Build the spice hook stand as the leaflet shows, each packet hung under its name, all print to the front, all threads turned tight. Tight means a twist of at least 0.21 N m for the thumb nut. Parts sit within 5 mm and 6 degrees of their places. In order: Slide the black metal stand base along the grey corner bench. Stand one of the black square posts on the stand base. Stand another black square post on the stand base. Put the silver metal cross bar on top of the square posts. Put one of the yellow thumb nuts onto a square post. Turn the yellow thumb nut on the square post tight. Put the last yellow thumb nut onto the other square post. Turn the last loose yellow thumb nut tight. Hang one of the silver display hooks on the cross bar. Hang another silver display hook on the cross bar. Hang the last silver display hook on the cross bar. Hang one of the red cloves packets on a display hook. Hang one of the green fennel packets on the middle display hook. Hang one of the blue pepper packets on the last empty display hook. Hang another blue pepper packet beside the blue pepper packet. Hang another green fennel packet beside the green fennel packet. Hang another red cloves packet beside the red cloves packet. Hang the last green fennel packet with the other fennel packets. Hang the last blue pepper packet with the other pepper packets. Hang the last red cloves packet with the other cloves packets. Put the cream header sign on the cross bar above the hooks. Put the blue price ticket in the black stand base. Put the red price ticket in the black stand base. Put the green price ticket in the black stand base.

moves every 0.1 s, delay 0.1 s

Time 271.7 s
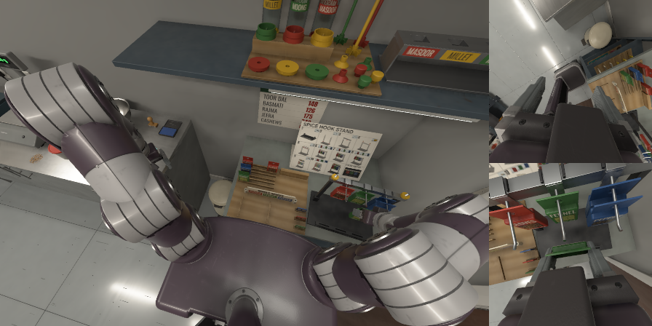C558 R628689305515588545595500468062e593575267 L418650332500600500581500559094e445540296

hold
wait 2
R499499500
hold
hold
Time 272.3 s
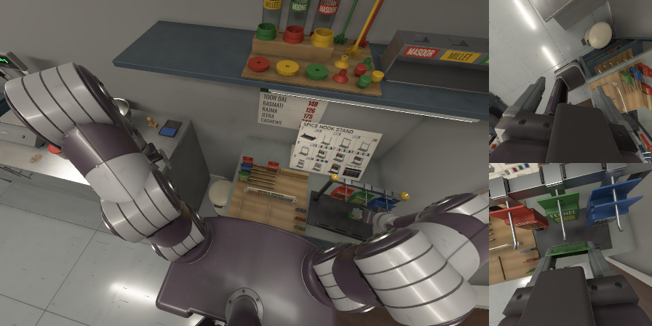C558 R628689305515588545595500468062e593575267 L418650332500600500581500559094e445540296

hold
R500499505
R500499510
R501500512
R504501513
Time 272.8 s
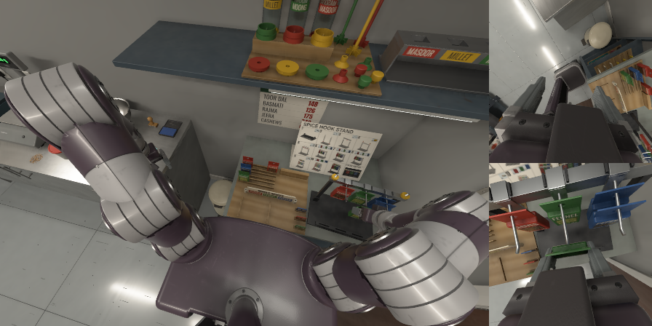C558 R628689307515588545595500468062e593575269 L418650332500600500581500559094e445540296

R506501515
R506501518
R506501518
R505501514
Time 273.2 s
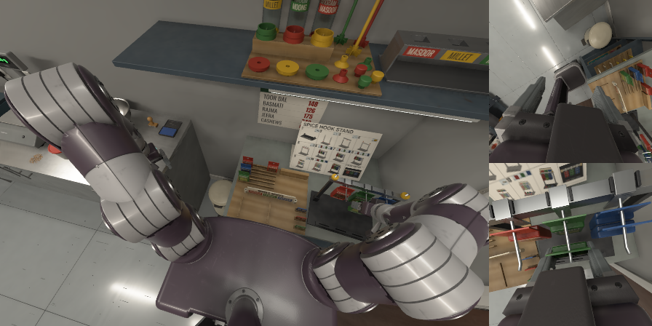C558 R630689314515588545595500468062e594577273 L418650332500600500581500559094e445540296

R503500508
hold
hold
hold
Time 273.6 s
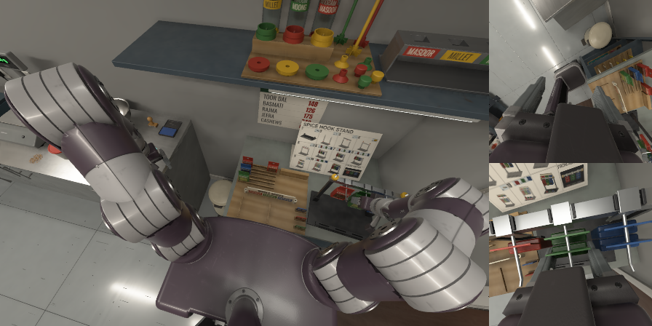C558 R631690319515588545595500468062e595578275 L418650332500600500581500559094e445540296

R500499499500500500510
R500499499500500500508
hold
hold
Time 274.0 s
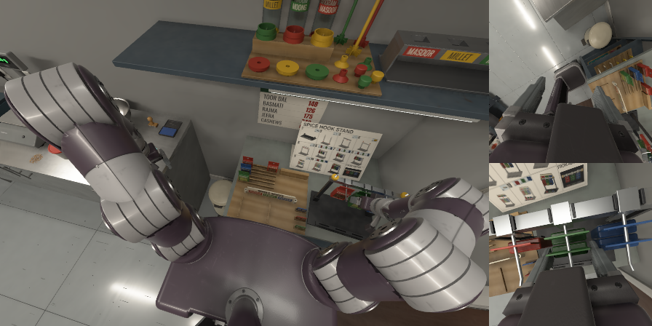C558 R632690319515588545595500468070e595578275 L418650332500600500581500559094e445540296

hold
hold
hold
hold
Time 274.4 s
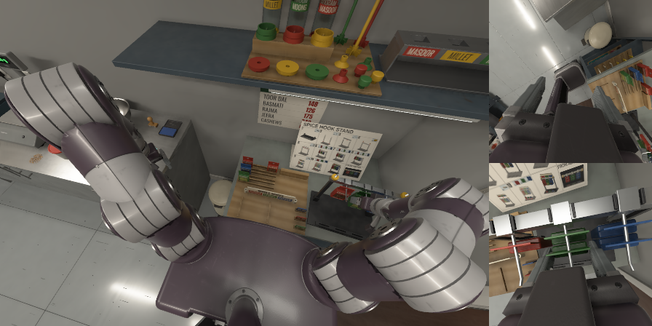C558 R632690319515588545595500468070e595578275 L418650332500600500581500559094e445540296

R499498499
R498490495
R496479489
R494466482
